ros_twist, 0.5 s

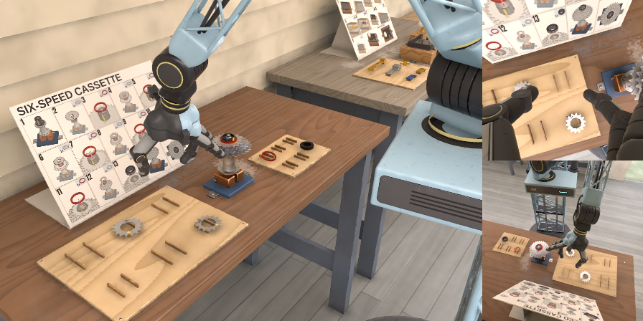R 639 230 136, 33 -16 -93, -47 -88 -1, 77, tips 0 -54 176, 30 125 157, 0 46 178, -30 124 157. Camera 19 995 693, 42 -76 -50, -87 -49 0

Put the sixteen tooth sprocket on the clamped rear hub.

twist: {linear: {x: 0.035, y: 0.101, z: -0.083}, angular: {x: 0.16, y: 0.15, z: -0.21}}
gripper: {position: 0.069}
thumb: {thumb_x: 0.000, thumb_y: 0.005, thumb_z: 0.000}
index: {index_x: 0.000, index_y: 0.000, index_z: -0.001}
middle: {middle_x: 0.000, middle_y: -0.001, middle_z: 0.000}
ring: {ring_x: 0.000, ring_y: -0.001, ring_z: 0.000}
